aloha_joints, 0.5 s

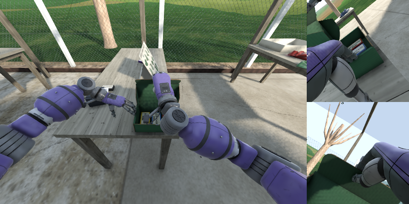R joints 68 29 -61 120 -41 -61 74, 579 -8 1043, 89 16 -44, 43 8 90, 0, tips 16 43 124, 21 56 126, 5 54 125, -13 54 121. L joints 82 41 -53 72 108 -76 -76, 542 161 860, 0 -20 -98, 2 98 -20, 96, tips 15 12 123, 21 -105 125, 4 -106 126, -12 -106 122. Torso joints 406. Base. Head 0 43. Camera 176 0 1291, 73 0 -68, 0 -100 0
[1.428, 0.724, -0.917, 1.252, 1.886, -1.329, -1.319, 1.00, 0.015, 0.012, 0.123, 0.021, -0.105, 0.125, 0.004, -0.106, 0.126, -0.012, -0.106, 0.122, 1.185, 0.505, -1.065, 2.101, -0.713, -1.066, 1.293, 0.00, 0.016, 0.043, 0.124, 0.021, 0.056, 0.126, 0.005, 0.054, 0.125, -0.013, 0.054, 0.121, 0.406, 0.000, 0.000, 0.000, -0.001, 0.752]

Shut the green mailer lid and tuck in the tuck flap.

[1.434, 0.715, -0.935, 1.241, 1.860, -1.329, -1.308, 0.91, 0.015, 0.012, 0.123, 0.021, -0.106, 0.124, 0.004, -0.097, 0.127, -0.012, -0.106, 0.122, 1.054, 0.547, -1.105, 1.874, -1.410, -0.845, 1.933, 0.00, 0.019, 0.070, 0.109, 0.019, 0.034, 0.116, 0.005, 0.045, 0.120, -0.012, 0.050, 0.120, 0.405, 0.000, 0.000, 0.000, -0.001, 0.752]
